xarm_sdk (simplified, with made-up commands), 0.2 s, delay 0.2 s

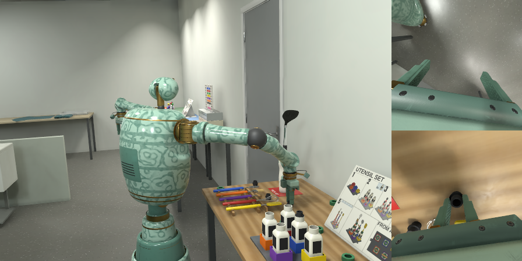R 464 -518 833, 1 0 -100, -50 -87 0, 26. L 195 677 1096, 0 0 -100, 0 100 0, 110. Base. Camera -991 -1540 1502, 63 76 -16, 76 -65 -5
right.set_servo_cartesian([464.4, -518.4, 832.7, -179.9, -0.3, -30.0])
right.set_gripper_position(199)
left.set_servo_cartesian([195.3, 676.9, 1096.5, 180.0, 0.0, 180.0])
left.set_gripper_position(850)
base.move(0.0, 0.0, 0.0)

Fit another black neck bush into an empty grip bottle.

right.set_servo_cartesian([464.3, -518.8, 839.3, -179.9, -0.3, -30.0])
right.set_gripper_position(11)
left.set_servo_cartesian([195.1, 677.1, 1096.4, 180.0, 0.0, 180.0])
base.move(0.0, 0.2, 0.0)
